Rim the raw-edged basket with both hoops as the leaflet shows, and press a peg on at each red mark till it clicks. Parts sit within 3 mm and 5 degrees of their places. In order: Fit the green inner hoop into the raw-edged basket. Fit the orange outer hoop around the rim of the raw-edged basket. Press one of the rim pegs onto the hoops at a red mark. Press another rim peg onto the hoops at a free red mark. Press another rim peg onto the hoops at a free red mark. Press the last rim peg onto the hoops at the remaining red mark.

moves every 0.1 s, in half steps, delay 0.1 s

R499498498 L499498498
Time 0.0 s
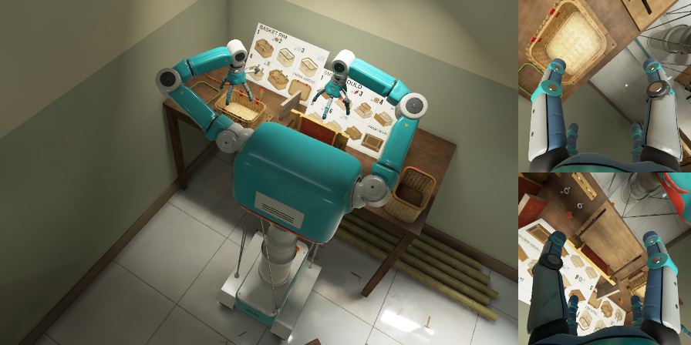C554 R587777538500600499411500546126t500427623i572500623m500572623r428500623e645737497 L490794571500600501588500452126t500573623i573500623m500427623r427500623e428756537

B499500503
B497500512
B494500526
L496496495 B490500540
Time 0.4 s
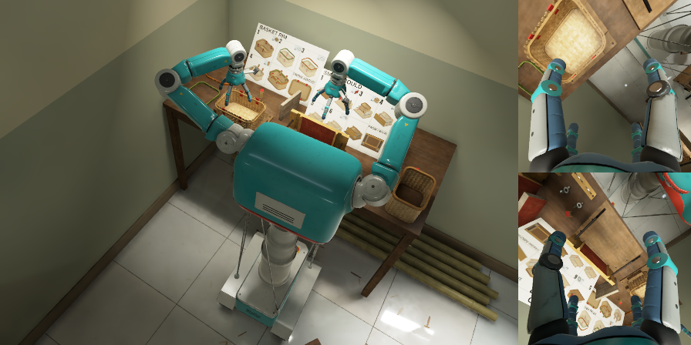C554 R585777539500600499410500544126t500427623i572500623m500572623r428500623e644737499 L487794568500600500589500455126t500573623i573500623m500427623r427500623e426756532

R495496495 B487501551
L497498497 B485503561
R498498502 L498498500 B484503571
L498498500 B482504582
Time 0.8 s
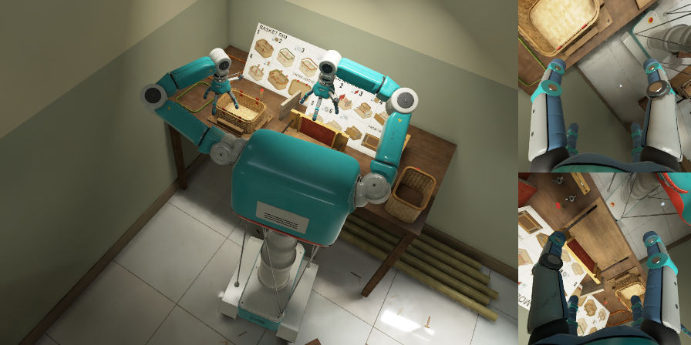C554 R573777537500600499405500532126t500427623i572500623m500572623r428500623e638737504 L472794554500600501594500466126t500573623i573500623m500427623r427500623e418757515

B481506588
B480507594
B481508601
L498498498 B483510600
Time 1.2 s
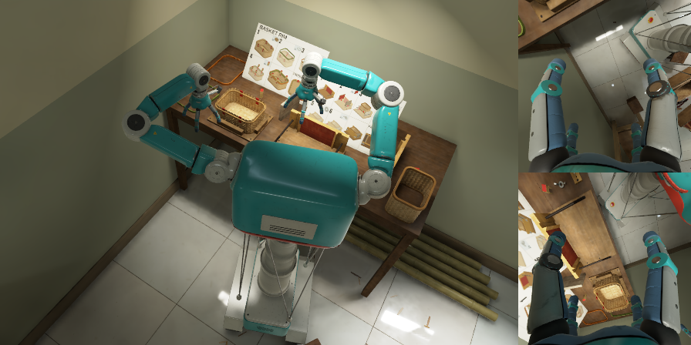C554 R557777531500600500401500514126t500427623i572500623m500572623r428500623e626737511 L455794530500600501599500484126t500573623i573500623m500427623r427500623e408757481

L500500506 B501500497
B508496468
L511496509 B509495453
R512504506
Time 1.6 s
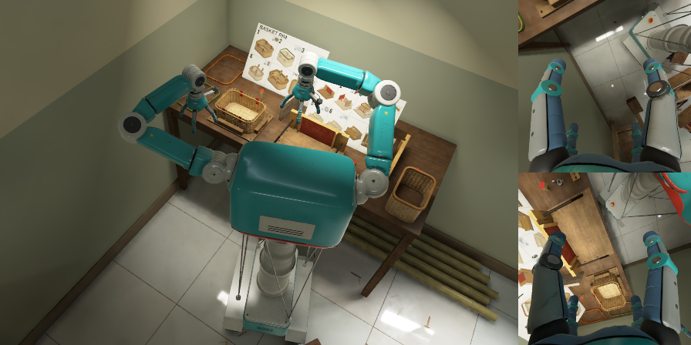C554 R560778535500600498401500516126t500427623i572500623m500572623r428500623e625737512 L457794535499600500598501483126t500573623i573500623m500427623r427500623e407757481

L482498482
hold
hold
hold
